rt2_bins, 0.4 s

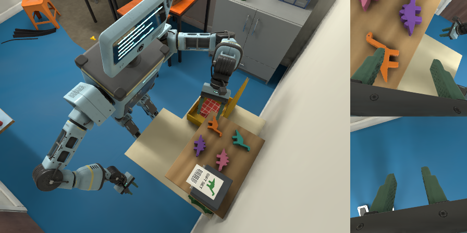R 306 -417 682, 43 0 -90, -1 -100 -1, 40. L 495 18 1189, 14 -62 -77, -95 -30 6, 72. Base. Camera 639 -373 1936, -30 35 -89, 80 59 -3

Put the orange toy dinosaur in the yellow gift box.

0 128 128 128 128 128 128 163 143 143 120 150 125 155 88 128 128 128
